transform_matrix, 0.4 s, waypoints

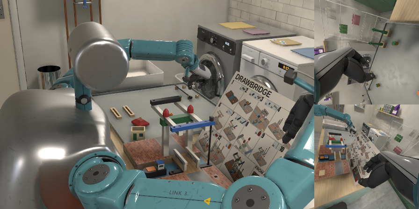R 507 -276 292, -27 27 -93, 71 71 0, 32, tips 15 23 124, 21 70 125, 4 70 125. L 663 440 126, -1 55 -83, -100 7 6, 14, tips 15 -27 124, 15 -67 125, 6 -43 74. Base. Camera -40 -856 673, 35 85 -39, 93 -38 1
right matrix: -0.656 0.707 -0.265 0.507 0.654 0.708 0.268 -0.276 0.377 0.003 -0.926 0.292; gripper: 0.032; thumb: 0.015 0.023 0.124; index: 0.021 0.070 0.125; middle: 0.004 0.070 0.125
left matrix: -0.089 -0.996 -0.008 0.663 -0.830 0.070 0.553 0.440 -0.550 0.056 -0.833 0.126; gripper: 0.014; thumb: 0.015 -0.027 0.124; index: 0.015 -0.067 0.125; middle: 0.006 -0.043 0.074
base: 0.000 0.000 0.000

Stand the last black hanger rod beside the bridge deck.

right matrix: -0.656 0.706 -0.266 0.507 0.653 0.708 0.268 -0.275 0.377 0.003 -0.926 0.292; thumb: 0.015 0.024 0.124
left matrix: 0.003 -1.000 -0.014 0.716 -0.570 -0.014 0.822 0.567 -0.822 0.005 -0.570 0.074; gripper: 0.013; middle: 0.006 -0.044 0.073
